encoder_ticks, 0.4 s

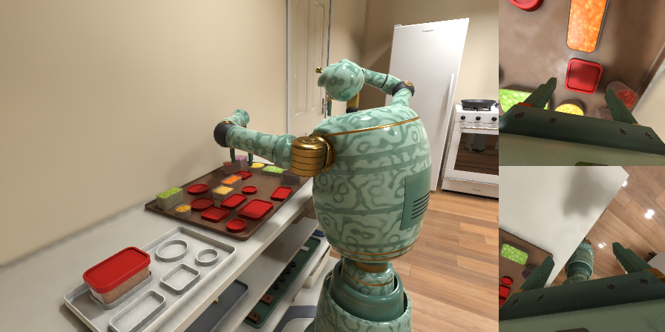R joints 165 66 -120 106 -115 141 -171, 412 -369 273, 1 0 -100, -42 -91 0, 110. L joints 111 20 -95 71 133 -110 15, 608 118 79, 0 0 -100, 95 32 0, 91. Torso joints 226. Base. Camera -406 829 484, 76 -57 -33, -61 -79 -5
3924,2794,678,3250,741,3651,99,110,3308,2278,972,2857,3559,797,2216,91,226,0,0,2048

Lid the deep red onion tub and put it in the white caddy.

3925,2794,678,3250,741,3651,99,110,3242,2283,974,2861,3480,858,2188,91,226,0,0,2048
